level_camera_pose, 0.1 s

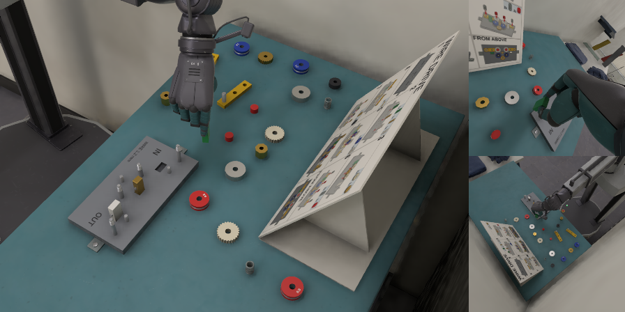R -50 767 707, 2 100 1, -11 1 -99, 1, tips 15 32 121, 16 64 122, 7 33 70, -8 29 64, -17 31 57. Base. Camera 890, 1 77 63, 100 -1 0
R488692427502600501489501401001t500500500i500500500m500500500r500500500l500500500 B500500500

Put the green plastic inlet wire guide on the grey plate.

R473693424500600500462501407000t502517494i502483495r500500499l500500501
